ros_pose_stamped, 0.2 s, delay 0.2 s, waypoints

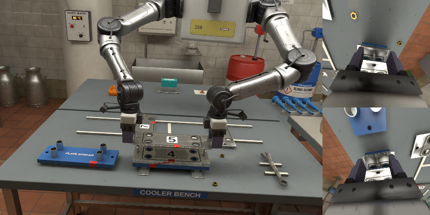R 575 -238 126, 0 -3 -100, -98 -21 1, 59. L 505 81 124, -1 6 -100, 98 22 0, 59. Base. Camera 1378 58 606, -90 -20 -39, -24 97 5
right_pose: {position: {x: 0.5747, y: -0.2380, z: 0.1258}, orientation: {x: 0.779, y: -0.627, z: 0.007, w: 0.011}}
right_gripper: {position: 0.0593}
left_pose: {position: {x: 0.5048, y: 0.0815, z: 0.1237}, orientation: {x: -0.625, y: -0.780, z: -0.019, w: 0.021}}
left_gripper: {position: 0.0592}
base: {forward: 0.0000, left: 0.0000, turn_left: 0.000}

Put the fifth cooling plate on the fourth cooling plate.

right_pose: {position: {x: 0.5741, y: -0.2277, z: 0.1020}, orientation: {x: 0.778, y: -0.628, z: 0.000, w: 0.002}}
right_gripper: {position: 0.0591}
left_pose: {position: {x: 0.5047, y: 0.0729, z: 0.1059}, orientation: {x: -0.627, y: -0.779, z: -0.009, w: 0.011}}
left_gripper: {position: 0.0591}
